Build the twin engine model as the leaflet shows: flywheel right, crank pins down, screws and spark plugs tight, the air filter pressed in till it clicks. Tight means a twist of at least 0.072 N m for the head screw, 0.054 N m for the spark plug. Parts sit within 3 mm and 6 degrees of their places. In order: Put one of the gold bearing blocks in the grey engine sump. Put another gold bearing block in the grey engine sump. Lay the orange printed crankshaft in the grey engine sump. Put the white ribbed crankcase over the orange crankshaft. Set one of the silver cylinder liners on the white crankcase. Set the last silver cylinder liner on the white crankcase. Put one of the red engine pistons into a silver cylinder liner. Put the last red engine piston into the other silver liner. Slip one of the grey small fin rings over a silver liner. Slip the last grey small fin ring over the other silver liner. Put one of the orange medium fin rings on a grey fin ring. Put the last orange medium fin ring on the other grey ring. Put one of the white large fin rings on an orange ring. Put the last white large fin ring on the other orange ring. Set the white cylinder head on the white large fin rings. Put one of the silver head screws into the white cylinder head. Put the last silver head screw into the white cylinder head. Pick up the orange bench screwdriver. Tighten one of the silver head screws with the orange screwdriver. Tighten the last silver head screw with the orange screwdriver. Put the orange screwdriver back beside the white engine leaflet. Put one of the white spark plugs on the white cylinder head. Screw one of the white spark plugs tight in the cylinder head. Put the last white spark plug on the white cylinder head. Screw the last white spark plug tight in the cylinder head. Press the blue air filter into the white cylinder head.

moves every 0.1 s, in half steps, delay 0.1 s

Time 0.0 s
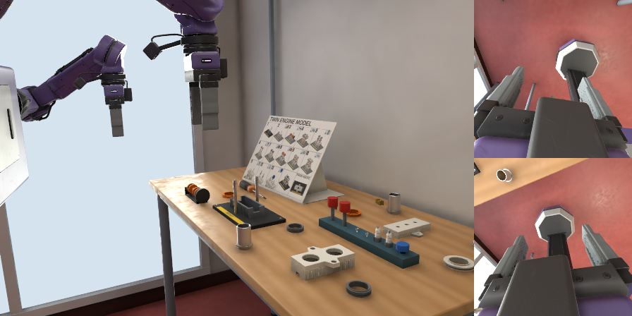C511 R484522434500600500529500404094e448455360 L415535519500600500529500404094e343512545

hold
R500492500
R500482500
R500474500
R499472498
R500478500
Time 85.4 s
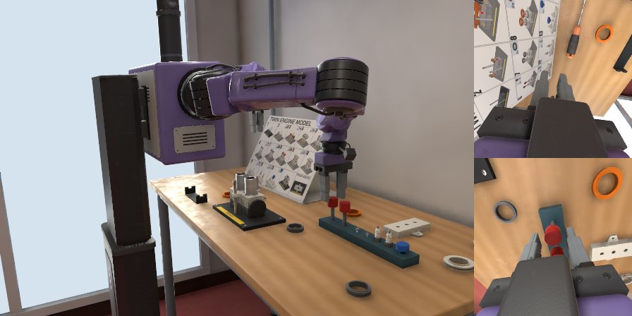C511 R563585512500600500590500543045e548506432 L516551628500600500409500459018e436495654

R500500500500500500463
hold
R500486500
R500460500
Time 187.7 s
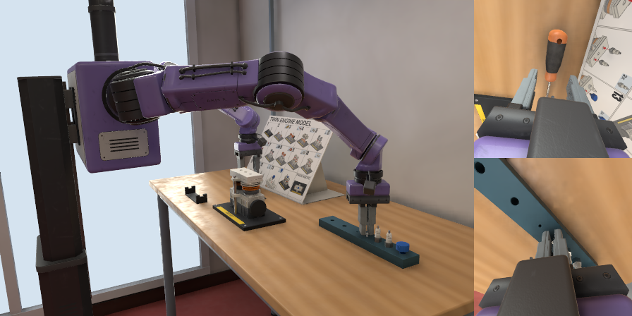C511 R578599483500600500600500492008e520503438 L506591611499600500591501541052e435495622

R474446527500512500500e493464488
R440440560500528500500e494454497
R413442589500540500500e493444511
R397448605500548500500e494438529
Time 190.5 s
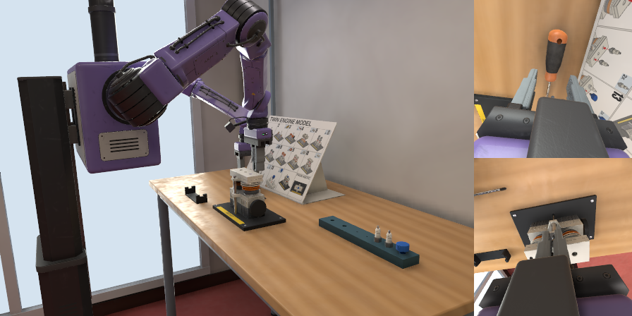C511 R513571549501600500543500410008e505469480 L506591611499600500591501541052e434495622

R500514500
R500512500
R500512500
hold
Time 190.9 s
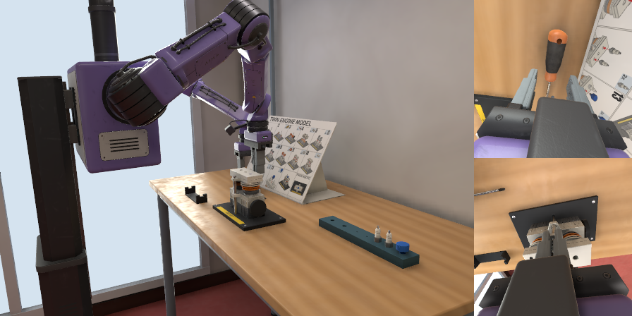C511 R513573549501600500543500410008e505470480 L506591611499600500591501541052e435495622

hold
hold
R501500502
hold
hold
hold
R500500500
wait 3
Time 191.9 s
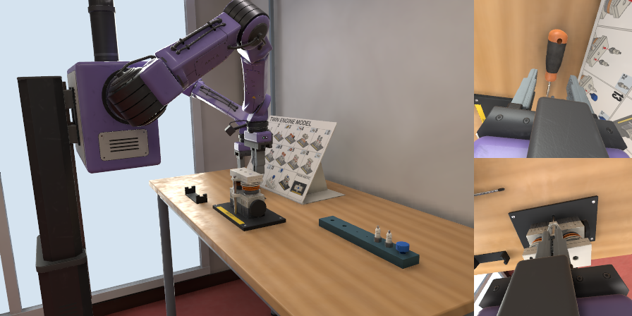C511 R513573549500600500543500410008e505470480 L506591611499600500591501541052e434495622

R500500500500500500510 L499502498
R500500500500500500509 L502518492
L503536485500498500500
L503554485
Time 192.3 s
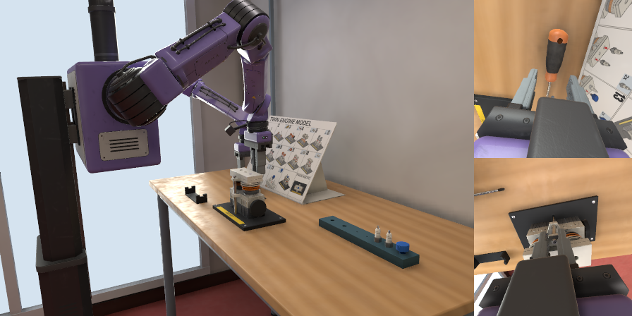C511 R513573549500600500543500410018e505470480 L507595610499600500591501541052e436496622

L503560489
R500494500 L501558495e513536495
R500488500 L499548498
R500482500 L499530498501500497500
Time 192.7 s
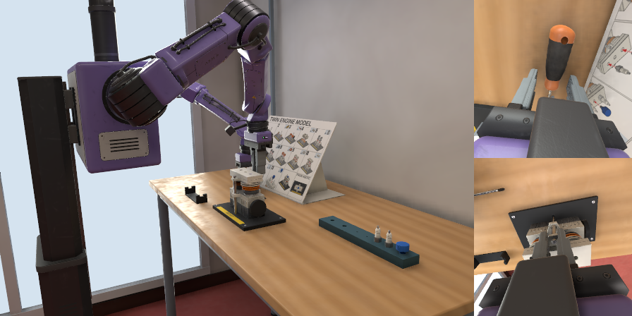C511 R513573549500600500543500410017e505470480 L507603609499600500591501542052e439501620

R500482500
hold
hold
hold
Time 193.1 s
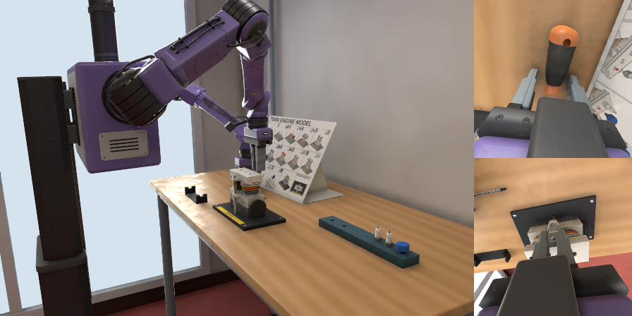C511 R513570549501600500543500410017e505469479 L507605608500600500591500542052e439502620

hold
R498500501500500500539 L500500500500500500460
L500500500500500500460
L500500500500500500460
L500500500500500500490
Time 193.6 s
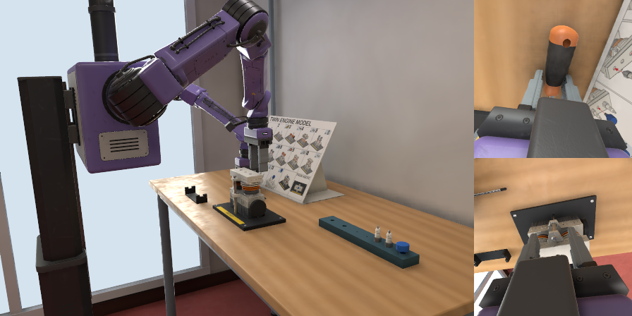C511 R513570549501600500543500410056e505469479 L507605609500600500591500542029e439502620

R500494496497490499500 L499486498500502500490
R501482490494470497500 L500460496501508502490
R501466481488442491500 L498430480506530503500
R500452472485414486500e499482478 L494408457516566504500e493442495
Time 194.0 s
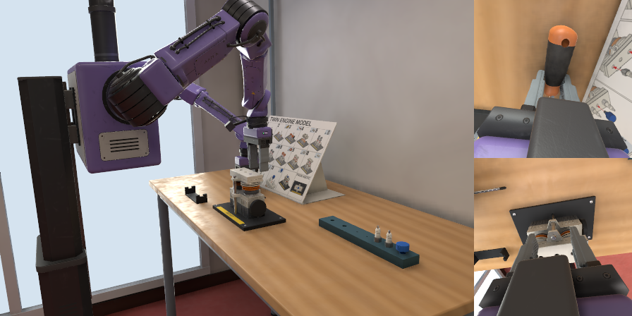C511 R514568548502600497556496417056e504468478 L507600608500600501593500537029e438499620

R502440467482394480500e497476467 L491402436524600502500e492438491
R503434466483382475500e498474453 L491404424531620501500e492440491
R504430467486378471500e498472441 L494410421530628496500e488444491
R504430470491376468500e502476423 L496414417530628492500e482450497
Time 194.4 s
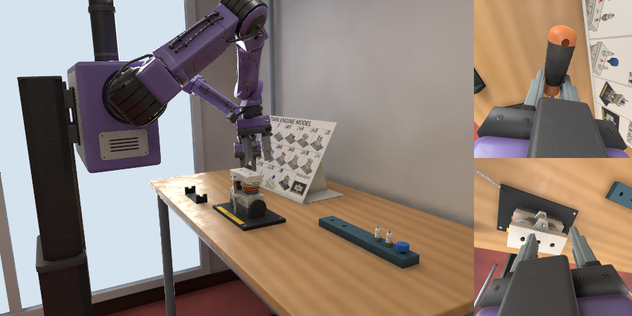C511 R514559543516599494590483460056e504464471 L506586598503599514599499484029e436488619

R502430476497376467500e509486403 L498416416527628487500e471460505
R500430477503376468500e516500383 L500416412523628480500e461470516
R497430479508378470500e522522365 L500414408520628475500e449482524
R495430480514378471500e523546348 L500414403514628471500e443496533
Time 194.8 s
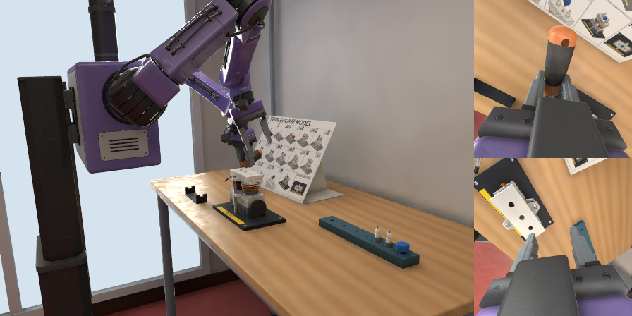C511 R514547539533594512589465529056e506463452 L505572584525595519561499420029e430482621

R492430482520378475500e522574337 L499416402510628469500e437510539
R487430482525376479500e512596336 L496416401504628470500e433522541
R485430481527378482500e500608348 L493416400498628469500e439532538
R483432478528378489500e489608373 L491416399492626470500e448540534
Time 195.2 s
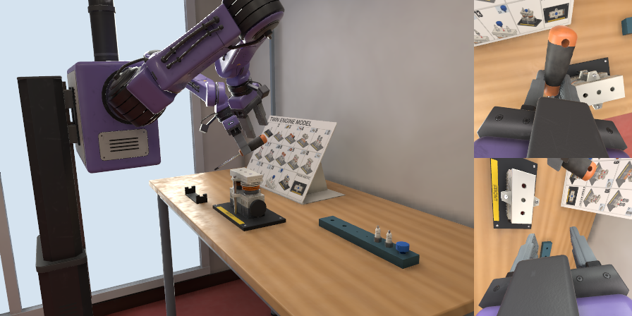C511 R512534535522585549536447577056e509477425 L505555565549587490480500402029e420485627

R482434476529384495500e487596406 L487418401486622471500e467546523
R482436476530390499500 L486422407482616476500e489552518
R482444480527404503500 L485430418480602481500
R484454484522424506500 L489444437481580488500
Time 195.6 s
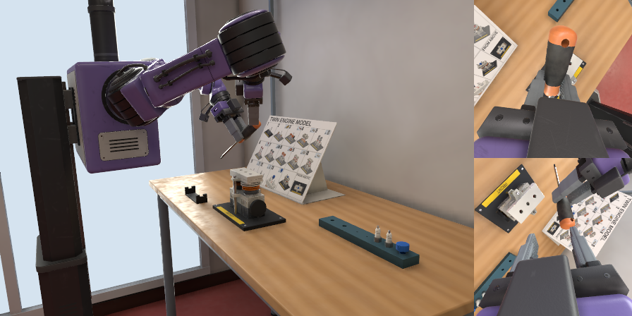C511 R509524531491576564488436576056e507491412 L502544551543579456427501431029e417492631

R487468489513448506500 L491462457484554493500
R493482495507472505500
hold
hold
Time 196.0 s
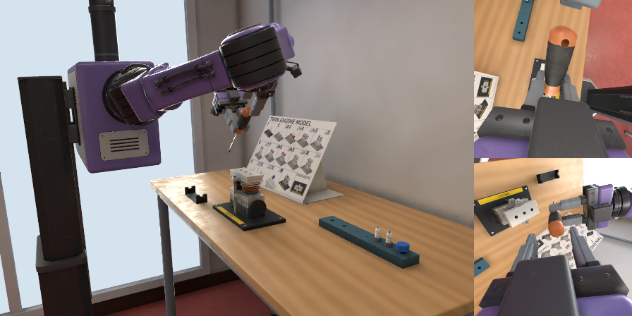C511 R508519529470571564469429564056e508493413 L501538544530573439410500456029e419496630

hold
L500498500500500500500
R500502500
R494514513498498501500
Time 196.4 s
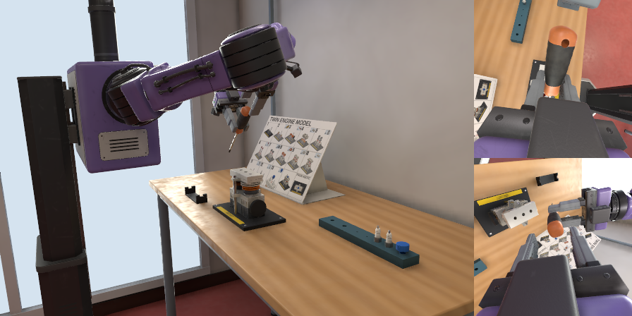C511 R507519529470570564469429563056e508493413 L501537544530573438410500457029e419496630

R489530529497498502500
R480548546497498502500
R477556552
R477554548
